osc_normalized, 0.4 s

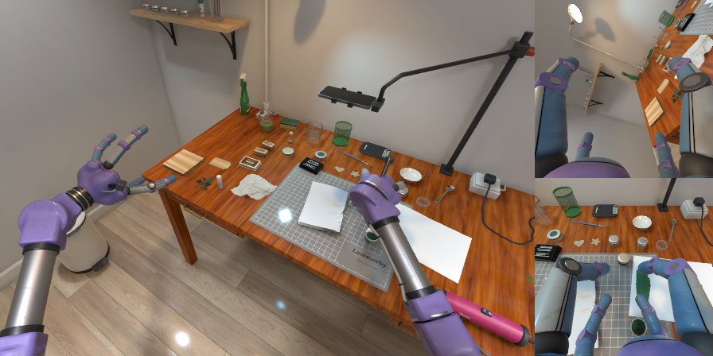R 636 -495 140, 55 -53 -65, -82 -19 -54, 74, tips 0 -47 179, 48 0 179, 0 47 179, -48 0 179. L 780 225 296, 80 -60 -7, -58 -73 -37, 195, tips 0 110 179, 110 0 179, 0 -110 179, -110 0 179. Camera 101 -16 785, 72 -15 -68, -20 -98 0

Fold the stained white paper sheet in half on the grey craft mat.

[0.373, 0.262, -0.235, 0.003, -0.005, 0.012, 0.59, 0.000, 0.088, -0.033, -0.123, 0.000, -0.053, 0.000, -0.130, -0.055, 0.128, 0.000, -0.053, 0.000, 0.000, 0.000, 0.000, 0.000, 0.000, -1.00, 0.000, 0.000, 0.000, 0.000, 0.000, 0.000, 0.000, 0.000, 0.000, 0.000, 0.000, 0.000]
